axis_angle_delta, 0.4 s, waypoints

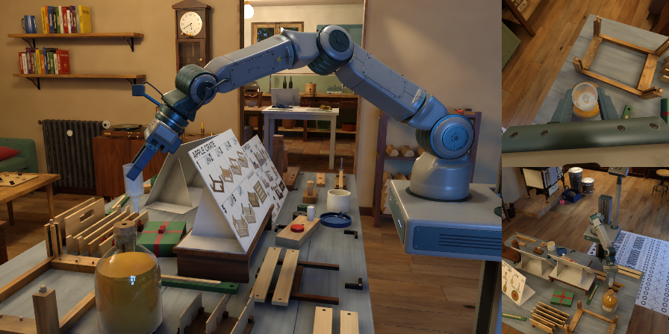R 757 387 351, 54 29 -79, 47 -88 0, 35. Camera 344 1156 563, 20 -95 -23, -98 -21 0

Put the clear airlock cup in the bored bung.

position: 1.6 1.6 -1.6; rotation: -0.02 -0.14 0.99 2.8; gripper: 2.5
